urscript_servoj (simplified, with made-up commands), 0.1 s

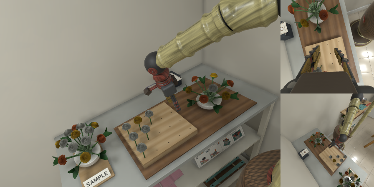R joints -42 -1 27 98 -22 59 140, 458 267 198, 20 -25 -95, -98 -9 -18, 55. Torso joints 118. Base. Camera -161 455 761, 81 -5 -59, -21 -96 -20
servoj([-0.7342, -0.0241, 0.4718, 1.7054, -0.3812, 1.0364, 2.4450])
rq_move(150)
set_torso([0.118])
set_base([0.000, 0.000, 0.0000])

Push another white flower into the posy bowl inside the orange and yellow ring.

servoj([-0.7957, 0.0801, 0.4395, 1.6022, -0.2840, 1.0978, 2.3275])
